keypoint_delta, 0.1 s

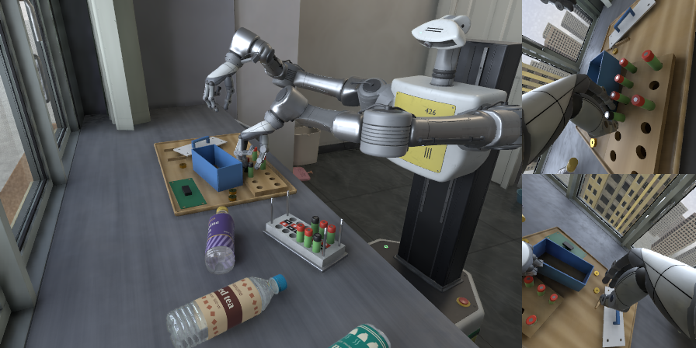R -140 316 1197, 0 100 0, -88 0 -48, 22, tips 15 31 134, 26 69 135, 7 69 135, -11 43 72. L -31 458 1024, -10 95 -29, 94 0 -33, 22, tips 15 -31 134, 25 -69 135, 7 -70 135, -11 -44 71. Base. Camera 521, 0 43 90, 100 0 0

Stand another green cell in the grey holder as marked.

R500500500504500502496500498t500500500i500500500m500500500r500500500 L500500500493500502507500497t501495500i500505500m500505500r500500500 B500500500
